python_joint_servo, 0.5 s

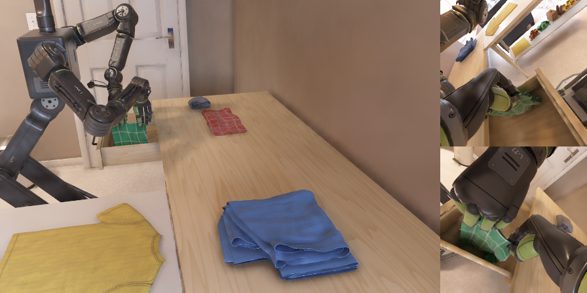R joints 42 42 -58 118 74 -70 -28, 348 -74 825, 0 -3 -100, 0 100 -3, 0, tips 16 33 123, 21 47 125, 5 47 125, -13 47 121, -28 49 109. L joints 113 -4 -141 128 -7 -23 114, 240 -68 827, 1 -3 -100, 0 100 -3, 0, tips 15 -37 124, 21 -50 125, 6 -48 126, -13 -47 122, -28 -49 110. Torso joints 394. Base. Camera 364 -1708 1423, 19 89 -41, 98 -22 -2
right.servo_j([0.741, 0.737, -1.019, 2.060, 1.298, -1.224, -0.494])
right.gripper.move(0.000)
right.move_thumb(0.016, 0.033, 0.123)
right.move_index(0.021, 0.047, 0.125)
right.move_middle(0.005, 0.047, 0.125)
right.move_ring(-0.013, 0.047, 0.121)
right.move_little(-0.028, 0.049, 0.109)
left.servo_j([1.980, -0.071, -2.462, 2.231, -0.124, -0.406, 1.986])
left.gripper.move(0.000)
left.move_thumb(0.015, -0.037, 0.124)
left.move_index(0.021, -0.050, 0.125)
left.move_middle(0.006, -0.048, 0.126)
left.move_ring(-0.013, -0.047, 0.122)
left.move_little(-0.028, -0.049, 0.110)
torso.move(0.394)
base.move(0.000, 0.000, 0.000)

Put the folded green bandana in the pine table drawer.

right.servo_j([0.765, 0.620, -1.087, 2.016, 1.185, -1.263, -0.412])
right.move_thumb(0.020, 0.066, 0.108)
right.move_index(0.018, 0.028, 0.115)
right.move_middle(0.005, 0.037, 0.120)
left.servo_j([1.838, 0.138, -2.479, 2.275, -0.107, -0.426, 1.721])
left.move_thumb(0.020, -0.074, 0.105)
left.move_index(0.019, -0.030, 0.115)
left.move_middle(0.005, -0.037, 0.119)
left.move_ring(-0.013, -0.048, 0.122)
torso.move(0.392)
